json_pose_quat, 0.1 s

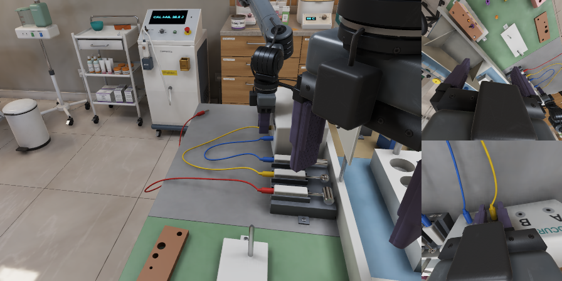R 47 -110 50, 0 0 -100, -56 -83 0, 27. L 388 402 359, 0 0 -100, 0 -100 0, 94. Base. Camera 584 513 540, -41 -73 -55, -86 51 -4
{"right": {"position": [0.047, -0.110, 0.050], "rotation": [0.000, 0.955, -0.295, 0.002], "gripper": 0.027}, "left": {"position": [0.388, 0.402, 0.359], "rotation": [0.000, -1.000, 0.000, 0.000], "gripper": 0.094}, "base": [0.000, 0.000, 0.000]}

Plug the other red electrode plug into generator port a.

{"right": {"position": [0.057, -0.123, 0.078], "rotation": [0.000, 0.966, -0.257, 0.002]}}
